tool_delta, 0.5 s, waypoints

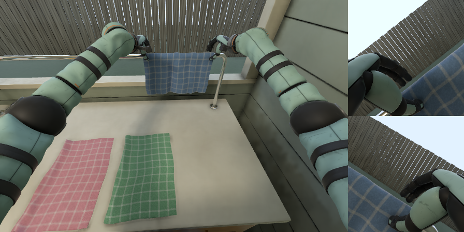R 161 224 644, -39 81 42, -11 -50 86, 35, tips 13 16 104, 18 63 105, 3 64 105. L -112 224 630, 22 85 48, -2 50 -87, 34, tips 13 -17 104, 18 -63 105, 3 -65 105. Base. Head -3 36. Camera 1374, 0 68 73, 100 -1 0

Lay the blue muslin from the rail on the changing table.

R501499508500500500496t500502500i500497500m500495500 L501502509500500500496t500498500i500503500m500504500 B500500500
